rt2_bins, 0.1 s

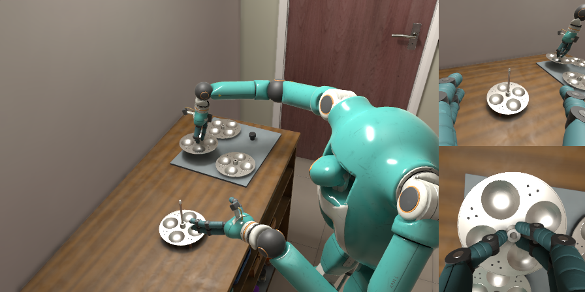R 448 -601 95, 13 -6 -99, -46 -89 0, 9, tips 0 -14 145, 12 13 146, -12 12 146. L 487 -24 220, 47 -85 -25, -87 -49 1, 126, tips 0 75 145, 12 -74 147, -12 -74 147. Base. Camera 627 840 1091, -15 -80 -58, -98 20 -3

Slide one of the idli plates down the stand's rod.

0 130 132 129 127 127 129 255 128 128 128 128 128 128 128 128 128 128 128 128 128 128 128 0 128 128 128 128 128 128 128 128 128 128 128 128
